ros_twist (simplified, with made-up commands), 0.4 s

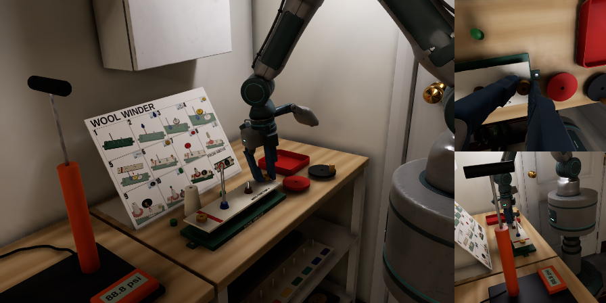R 468 126 63, -5 -10 -99, -36 -93 11, 23. Base. Camera -129 870 517, 66 -65 -37, -71 -70 -6

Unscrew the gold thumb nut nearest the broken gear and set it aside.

twist: {linear: {x: 0.016, y: 0.001, z: 0.000}, angular: {x: -0.01, y: 0.00, z: 1.43}}
gripper: {position: 0.009}
cmd_vel: {linear: {x: 0.000, y: 0.000}, angular: {z: 0.000}}
